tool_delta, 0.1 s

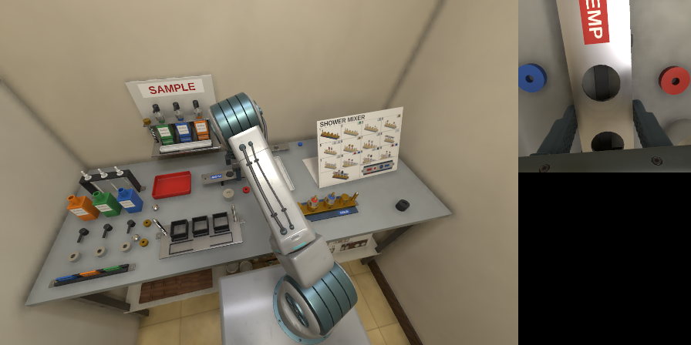R -100 700 611, 0 100 0, 24 0 -97, 58. Base. Head -12 49. Camera 735, 0 75 66, 100 0 0

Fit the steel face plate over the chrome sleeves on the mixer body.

R518516465500499479490 B500500500
